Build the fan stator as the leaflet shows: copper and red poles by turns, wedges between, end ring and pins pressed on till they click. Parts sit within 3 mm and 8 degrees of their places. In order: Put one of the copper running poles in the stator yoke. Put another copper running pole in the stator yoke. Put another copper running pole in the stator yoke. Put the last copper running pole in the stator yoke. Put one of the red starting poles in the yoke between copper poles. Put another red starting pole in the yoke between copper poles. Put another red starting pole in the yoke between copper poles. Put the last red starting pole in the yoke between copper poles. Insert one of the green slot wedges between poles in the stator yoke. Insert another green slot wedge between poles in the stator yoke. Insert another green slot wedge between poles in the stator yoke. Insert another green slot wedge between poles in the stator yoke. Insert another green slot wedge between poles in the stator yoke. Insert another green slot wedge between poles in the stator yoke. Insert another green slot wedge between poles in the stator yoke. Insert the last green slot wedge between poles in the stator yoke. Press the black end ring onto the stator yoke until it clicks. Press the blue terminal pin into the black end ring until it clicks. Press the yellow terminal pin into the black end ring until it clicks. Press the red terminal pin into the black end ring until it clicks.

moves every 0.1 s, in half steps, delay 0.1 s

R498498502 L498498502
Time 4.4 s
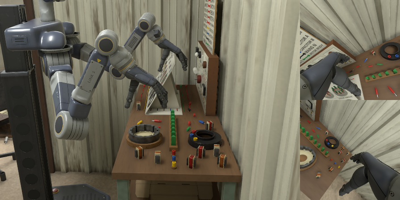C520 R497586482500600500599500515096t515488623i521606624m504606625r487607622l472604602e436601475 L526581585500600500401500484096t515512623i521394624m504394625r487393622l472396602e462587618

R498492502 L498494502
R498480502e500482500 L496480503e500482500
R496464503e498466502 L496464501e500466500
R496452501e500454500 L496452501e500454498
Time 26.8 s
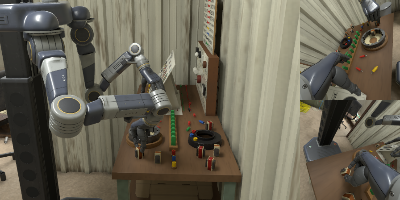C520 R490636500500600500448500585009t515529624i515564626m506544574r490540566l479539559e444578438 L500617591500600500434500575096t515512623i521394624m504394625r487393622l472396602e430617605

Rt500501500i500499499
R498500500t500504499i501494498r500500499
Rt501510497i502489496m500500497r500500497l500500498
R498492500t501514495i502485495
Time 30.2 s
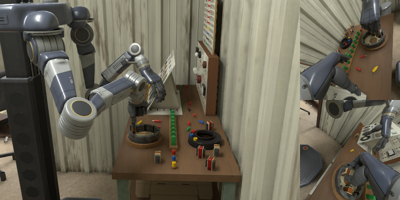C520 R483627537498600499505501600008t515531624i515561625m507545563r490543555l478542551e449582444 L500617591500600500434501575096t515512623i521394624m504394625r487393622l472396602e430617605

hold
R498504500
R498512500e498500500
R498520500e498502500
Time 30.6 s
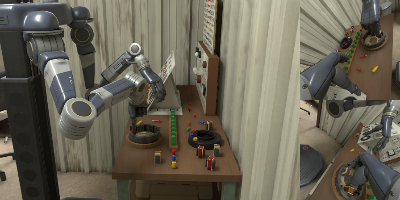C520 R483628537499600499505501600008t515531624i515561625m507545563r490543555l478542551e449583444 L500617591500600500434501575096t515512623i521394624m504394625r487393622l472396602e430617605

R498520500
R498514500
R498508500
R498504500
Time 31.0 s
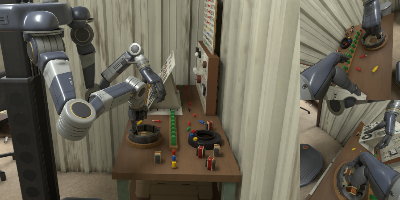C520 R483632537498600499505501600008t515531624i515561625m507545563r490543555l478542551e448583444 L500617591500600500434500575096t515512623i521394624m504394625r487393622l472396602e430617605

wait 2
Rt501510497i502490497
Rt500504499i500497499
Rt500499500i500501500
Rt500498500i500502500
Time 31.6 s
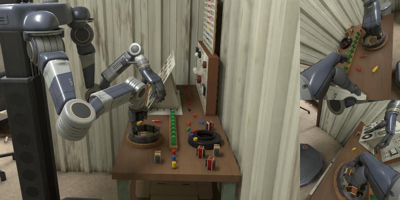C520 R483633537499600499505501600009t515530624i515563625m507545563r490543555l478542551e448584444 L500617591500600500434501575096t515512623i521394624m504394625r487393622l472396602e430617605

Rt500497500i500503500
Ri500502500
Rm500500501
Ri500501500m500499505r500499502l500500503
Ri500501500m500498507r500498506l501498505
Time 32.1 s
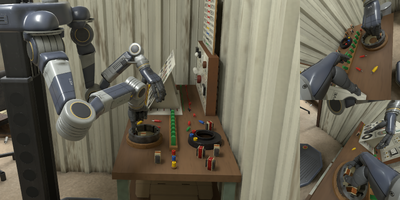C520 R483633537499600499505501600013t515527624i515565625m507545563r490543556l478542551e448584444 L500617591500600500434501575096t515512623i521394624m504394625r487393622l472396602e430617605

Ri500501500r500498504l501497506
R498498500m500498504r500498506l500499503
R500484500m500499503r500499505l500500502
R502472496500496500500m500500502l500500502
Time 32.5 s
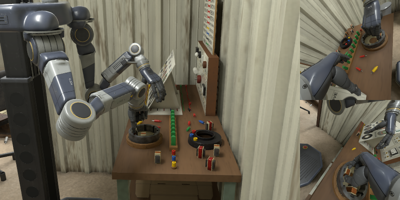C520 R483633537499600499505501600012t515527624i515567625m507543570r490541561l478540557e448584444 L500617591500600500434501575096t515512623i521394624m504394625r487393622l472396602e430617605

R509474477500478500500m500500502l501499503
R521484455500456500500m500501502r500500501l501500501
R534492432500434500500r500500501l501500501
R541496417500418500500
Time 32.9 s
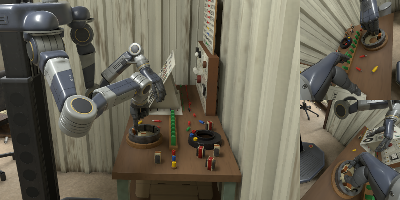C520 R487628529499600498482501598012t515527624i515567625m507542573r490540565l479539559e452578443 L500617591500600500434501575096t515512623i521394624m504394625r487393622l472396602e430617605

R545498413502412500500m499501501e555460517
R545498411502410500500e560456525
R547498411500410500500e562456532
R545498411500412500500e560456537
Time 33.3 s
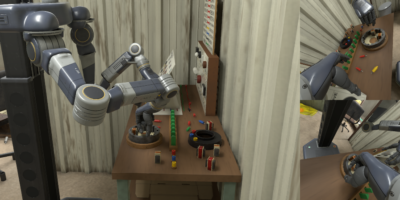C520 R496627513500600500432500573013t515527624i515567625m506543574r490540566l479539560e461571445 L500617591500600500434500575096t515512623i521394624m504394625r487393622l472396602e430617605

R541500417498418500500e550456533
R536500426498426500500e546446529
R523506451498450500500e531460522
R511508475498476500500e515484513
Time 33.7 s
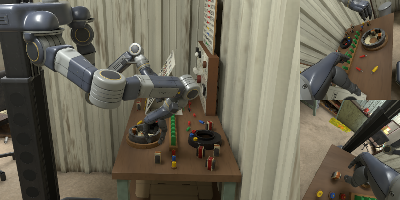C520 R505627495500600501402500520013t515527624i515567625m506543574r490540566l479539560e472561452 L500617591500600500434500575096t515512623i521394624m504394625r487393622l472396602e430617605

R501508490
R500502496498498498500
hold
hold
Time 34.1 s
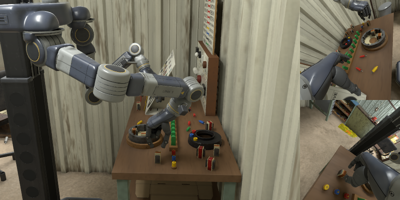C520 R507629492500600500400500509013t515527624i515567625m506543574r490540566l479539560e473559453 L500617591500600500434500575096t515512623i521394624m504394625r487393622l472396602e430617605

R498500500
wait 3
R498506500t500497500i500503500
R500516500
R500522500
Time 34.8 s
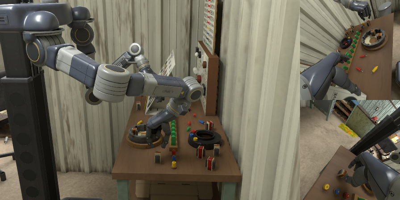C520 R507630491500600500400500510015t515526624i516568625m506543574r490540566l479539560e473560453 L500617591500600500434501575096t515512623i521394624m504394625r487393622l472396602e430617605

R498526500
R498522500
R498516502
R498508502
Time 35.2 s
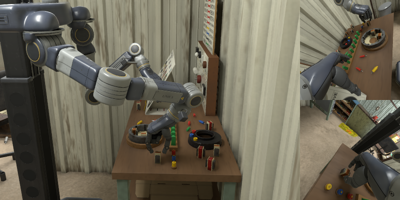C520 R507635491500600500400500510017t515524624i516570625m506544574r490540566l479539560e473563455 L500617591500600500434500575096t515512623i521394624m504394625r487393622l472396602e430617605

hold
hold
Rt500504500i499496500
Rt500505500i499495500
Rt500505500i500495500
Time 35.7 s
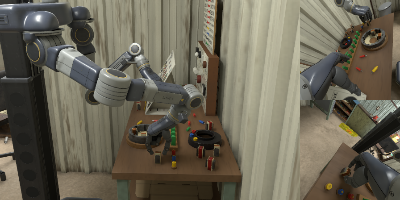C520 R507636491500600500400500510015t515526624i515568626m506543574r490540566l479539560e473563455 L500617591500600500434501575096t515512623i521394624m504394625r487393622l472396602e430617605

Rt500504500i500494500
Rt500504500i501494500
Ri501494500
Ri500496499
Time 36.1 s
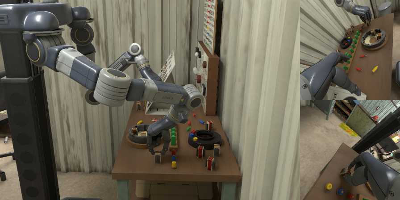C520 R507636491500600500400500510008t515530624i515563626m506543574r490540566l479539560e473563455 L500617591500600500434501575096t515512623i521394624m504394625r487393622l472396602e430617605

Rt501507498i501491497m500500498r500500498l500500498
Rt501513496i502486495m500500497r500500497
Rt501514495m500500497l501500497
Rt501516495i502486495m500500497r500500497
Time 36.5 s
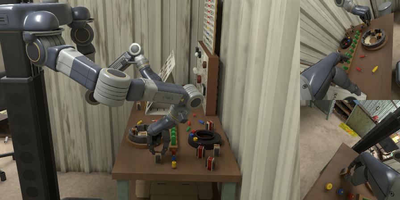C520 R507636491500600500400500510007t515530624i516561626m506544572r490540564l479539558e473563455 L500617591500600500434500575096t515512623i521394624m504394625r487393622l472396602e430617605

Rm500500497r500500497l501500498
R498496500m500500497r500500497l500500498
R498482500t502514496m500500497r500500497l500500498
R496464506500506500500
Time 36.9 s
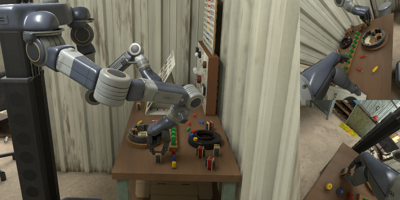C520 R507635491500600500400500510007t515531624i515561625m506544568r490540561l479540555e473563454 L500617591500600500434500575096t515512623i521394624m504394625r487393622l472396602e430617605

R495442524500522500500t502515496m500500497r500501497l500501498e499476490
R496428542500542500500e497474486
R496442564500564500500m500500497l500501498e489494485
R493468581500580500500e481518483
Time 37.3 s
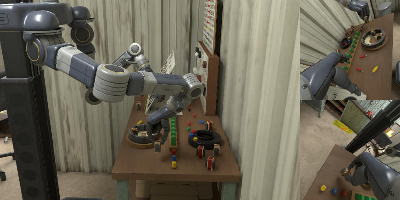C520 R507623498501600500405501532007t515531624i515561625m506544565r490541558l479540553e472559451 L500617591500600500434501575096t515512623i521394624m504394625r487393622l472396602e429617605

R491488589500588500500m500501498r499501499l500501498e477524481
R493496589502590500500e473526480
R493498589502590500500e471526480
R493500589502588500500r500501499e473520482
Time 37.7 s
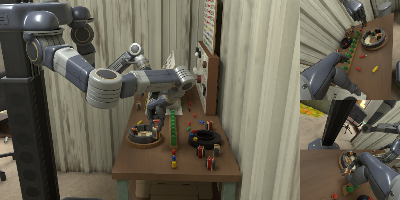C520 R506621515500600499437501578007t515531624i515561625m506545563r490541557l478541551e468563448 L500617591500600500434500575096t515512623i521394624m504394625r487393622l472396602e429617605

R493500583500584498500e481512487
R494500572500574498500e492502492
R495506550502548498500e498502498
R498510526504524498500e498504500
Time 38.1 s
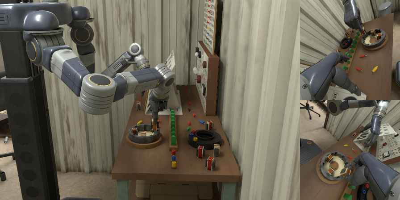C520 R505621532499600498494502600007t515531624i515561625m506545563r490542556l478542551e464565445 L500617591500600500434500575096t515512623i521394624m504394625r487393622l472396602e429617605

R499508510502510498500e498506500
R498502502
hold
hold
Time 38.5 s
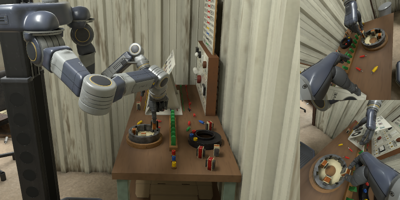C520 R505622536500600500505500600007t515531624i515561625m506545563r490542556l478542551e464565445 L500617591500600500434500575096t515512623i521394624m504394625r487393622l472396602e430617605

hold
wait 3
R498504500500500502500
R498510498
R498514498498500502500
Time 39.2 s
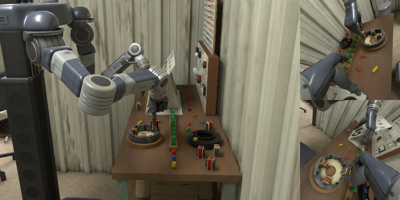C520 R505623535499600500505500600007t515531624i515561625m506545563r490542556l478542551e464566446 L500617591500600500434501575096t515512623i521394624m504394625r487393622l472396602e430617605

R498514500
R498512502
R498510500
R498510500
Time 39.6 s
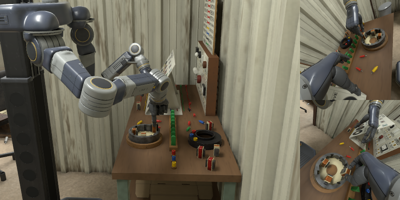C520 R505626535499600499505501600007t515531624i515561625m506545563r490542556l478542551e464567446 L500617591500600500434501575096t515512623i521394624m504394625r487393622l472396602e430617605

R498508500
R498504500
hold
hold
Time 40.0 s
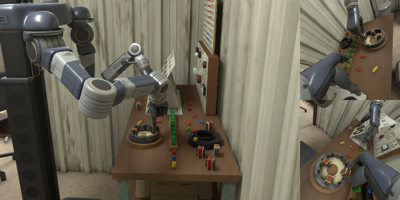C520 R505628535499600499505501600007t515531624i515561625m506545563r490542556l478542551e464568446 L500617591500600500434501575096t515512623i521394624m504394625r487393622l472396602e430617605

R498506500
R498514500
R498520500
R498520500e498506502
R498514500
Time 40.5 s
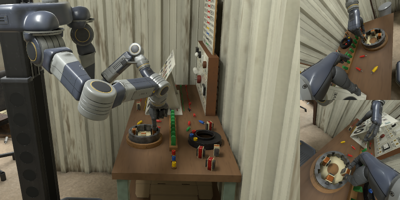C520 R504631535499600499505501600007t515531624i515561625m506545563r490542556l478542551e463570447 L500617591500600500434501575096t515512623i521394624m504394625r487393622l472396602e430617605

R498508500
hold
hold
hold
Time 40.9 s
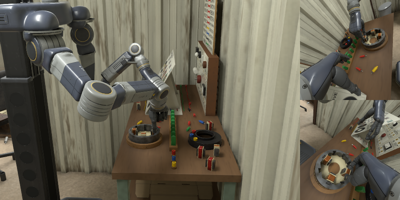C520 R504633535499600499505501600008t515531624i515562626m506545563r490542556l478542551e463571447 L500617591500600500434500575096t515512623i521394624m504394625r487393622l472396602e429617605

Rt500508498i501493498
Rt500501500i500499500
Rt500498500i500501500
Rt500497500i500502500
Rt500497500i500503500
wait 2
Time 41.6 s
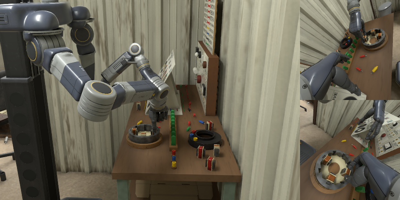C520 R504633535499600499505501600012t515528624i515565626m506545563r490542556l478542551e463571447 L500617591500600500434501575096t515512623i521394624m504394625r487393622l472396602e429617605

hold
R500500500
hold
Rt500498500
R498500500
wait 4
R498492500t499498500
R500478500500502500500
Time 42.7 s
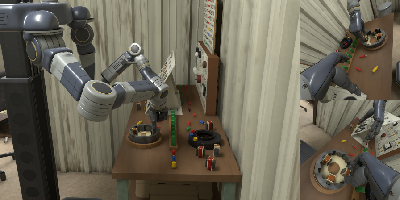C520 R504633535499600499505501600014t516527624i515566626m506545563r490542556l478542551e463571447 L500617591500600500434501575096t515512623i521394624m504394625r487393622l472396602e429617605

R512470493500512500500t499500500i500501500m500500502r500499502l500499501
R531474482500528498500t500501500m500498504r500499504l500499503
R554484469500546498500m500497506l501498506e491482483
R578494455500566500500m500499506r500499506e493480484
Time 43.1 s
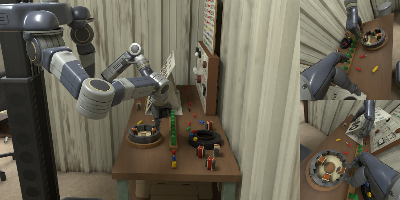C520 R509628533499600499520501598014t515526624i515567626m506544566r490541559l478541553e463568446 L500617591500600500434501575096t515512623i521394624m504394625r487393622l472396602e429617605

R591498447500580500500l500499502e497484490
R597498446500584498500m500500503r500499505l500500502e504488498
R597498446500584498500m500500502r500500502e512490507
R597498446500584498500m500500502r500500502e521498519
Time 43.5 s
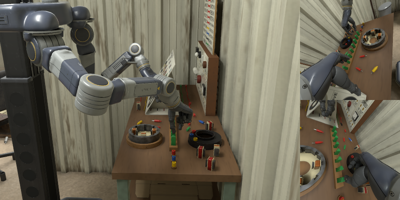C520 R530627521498600500571501570013t515526624i515567626m506543571r490540565l478539557e462565443 L500617591500600500434500575096t515512623i521394624m504394625r487393622l472396602e430617605

R597498446500584496500m500500502l500500502e528504528
R597498446498584496500m500501502e536506540
R593498448498580498500e545502551
R584498455498572498500m500501501l501500501
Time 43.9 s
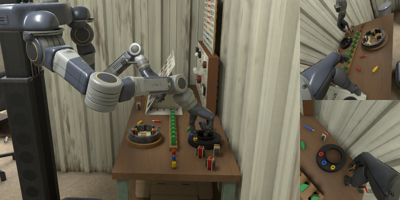C520 R553627508499600501600501508014t515526624i515567626m506543573r490540566l478539559e470565452 L500617591500600500434500575096t515512623i521394624m504394625r487393622l472396602e430617605

R562502466498556498500
R533508482498532498500
R510508493498512498500
R500504498
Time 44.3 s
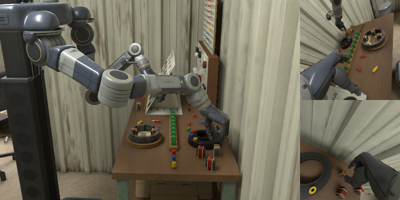C520 R563628503500600500598500481014t515526624i515567626m506544574r490540566l479539560e475565458 L500617591500600500434500575096t515512623i521394624m504394625r487393622l472396602e430617605

hold
R498500502500500500500
hold
hold
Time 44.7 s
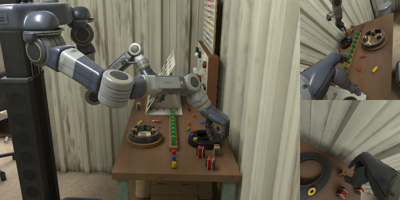C520 R563629503500600500598500481014t515526624i515567626m506544574r490540566l479539560e475565459 L500617591500600500434501575096t515512623i521394624m504394625r487393622l472396602e429617605

hold
R498506500t500497500i500503499
R498514502
R498522502t500498500
R498524500
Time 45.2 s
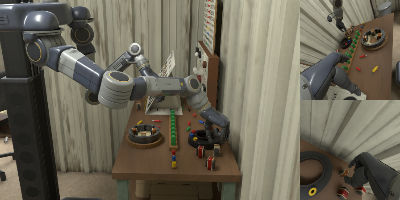C520 R563632503500600500598500481018t515524624i515570625m506544574r490540566l479539560e475567460 L500617591500600500434501575096t515512623i521394624m504394625r487393622l472396602e429617605

R498522498
R498516500
R498508500
hold
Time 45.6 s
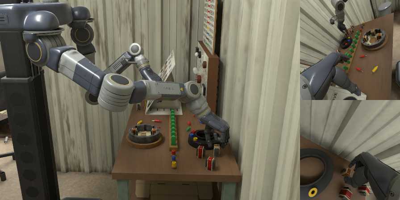C520 R563636503500600500598500481018t515524624i515570625m506544574r490540566l479539560e475569461 L500617591500600500434501575096t515512623i521394624m504394625r487393622l472396602e430617605

R498498500
hold
Rt500504500i500498500
Rt500505500i500497500
Rt500505500
Rt500504500i500497500
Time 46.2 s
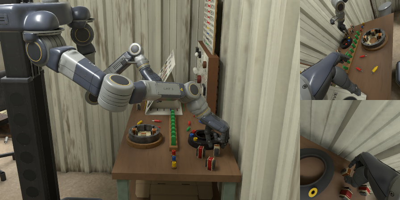C520 R563636503500600500598500481013t515527624i515568625m506544574r490540566l479539560e475569461 L500617591500600500434501575096t515512623i521394624m504394625r487393622l472396602e429617605

Rt500504500i500497500
Rt500504500i500497500
Rt500504500i500497500
Rt500499500i500496500
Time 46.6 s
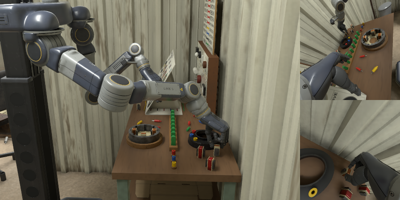C520 R563636503500600500598500481008t515531624i516566625m506544574r490540566l479539560e475569461 L500617591500600500434501575096t515512623i521394624m504394625r487393622l472396602e429617605

Rt500504499i500496499l500500499
Rt501510497i501492498m500500497r500500497l500500498
Rt502516495i502489496l500500497
Rt501514495m500500497r500500497
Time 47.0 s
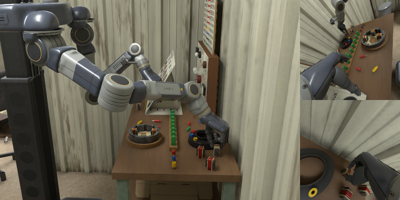C520 R563636503500600500598500481007t515532624i515564625m506544573r490540565l479539559e475569461 L500617591500600500434501575096t515512623i521394624m504394625r487393622l472396602e429617605

R498496500t501514496i502487496m500500497r500500497l501501497
R498484500m500500497r500500497
R494466502m500500497r500500497l501501498e506480494
R479442513500498500500m500500497r500500497l500500498e503468484
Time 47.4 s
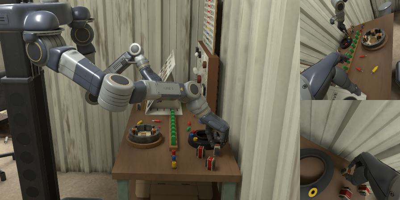C520 R563634503500600500598500481006t515533624i516564625m507544569r490540561l479540555e475567460 L500617591500600500434500575096t515512623i521394624m504394625r487393622l472396602e430617605

R457426527
R430434542500496500500m500500497r500501497l500500498
R411452555500494500500e491488481
R401476562500494502500m500500497l500501498e493496488
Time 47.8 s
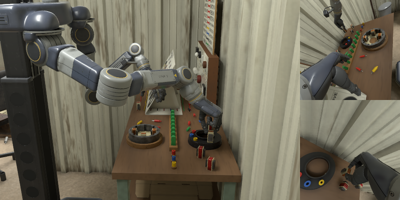C520 R552620510501600500599499483005t515533624i516564625m507544565r490540558l479540553e473562454 L500617591500600500434501575096t515512623i521394624m504394625r487393622l472396602e429617605

R398492564500494502500e496506498
R398500564500494502500m500501498r499501499l500501499e498516506
R398500564500494502500e505514514
R396500564500494500500e511512523
